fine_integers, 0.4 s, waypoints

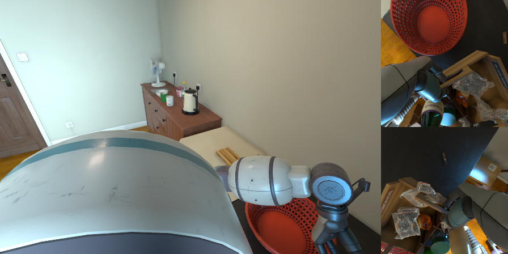R 574 -65 1003, -21 85 -48, 9 -47 -88, 4, tips 22 53 151, 31 75 154, 6 78 154. L 518 197 1007, 19 -86 -47, 11 -46 88, 6, tips 21 -50 152, 31 -75 154, 5 -77 154. Base. Head 80 30. Camera 76 89 1551, 15 85 -50, 98 -17 0
57369,-6471,100318,-20592,-2190,1651,380,2151,5262,15128,3101,7550,15427,625,7815,15411,51836,19681,100653,20540,2268,1282,593,2149,-4983,15162,3084,-7527,15377,488,-7705,15385,0,0,0,13963,5245

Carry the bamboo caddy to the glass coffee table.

57478,-6919,100922,-20531,-2127,1634,0,2689,7938,13901,2963,5540,14612,641,6484,14853,51694,20008,101232,20487,2297,1300,27,2645,-7460,14094,2979,-5473,14565,589,-6246,14718,-12,0,2,13938,5248
